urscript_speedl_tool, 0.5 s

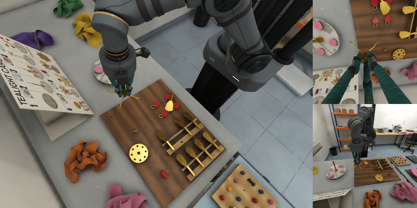R -80 544 327, 0 100 -1, 96 0 -27, 22. Base. Camera 700, 7 89 45, 100 -8 0

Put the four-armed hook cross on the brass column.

speedl(in_tool([0.183, -0.146, -0.129, 0.01, 0.00, 0.21]), a=5)
rq_move(228)
set_base([0.000, 0.000, 0.000])
